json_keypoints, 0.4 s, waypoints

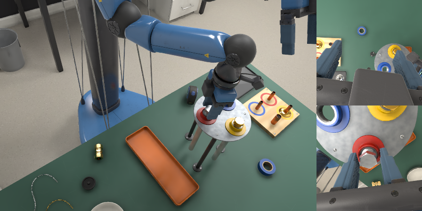R 561 -81 284, 0 0 -100, 81 -58 0, 39. L 637 103 490, 56 -12 -82, -20 -98 1, 94. Base. Camera 725 -541 859, -37 48 -79, 68 72 12
{"right": {"points": [561.0, -81.2, 403.9, 536.9, -63.9, 284.0, 584.7, -97.9, 283.8]}, "left": {"points": [569.8, 117.8, 588.9, 625.3, 47.6, 490.7, 648.0, 159.3, 489.9]}, "base": [0.0, 0.0, 0.000]}

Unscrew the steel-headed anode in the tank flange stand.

{"right": {"points": [560.4, -80.7, 403.8, 551.9, -74.7, 283.8, 568.2, -86.2, 283.8]}, "left": {"points": [569.7, 117.7, 588.7, 625.2, 47.5, 490.5, 647.9, 159.2, 489.7]}, "base": [-0.1, -0.1, 0.000]}
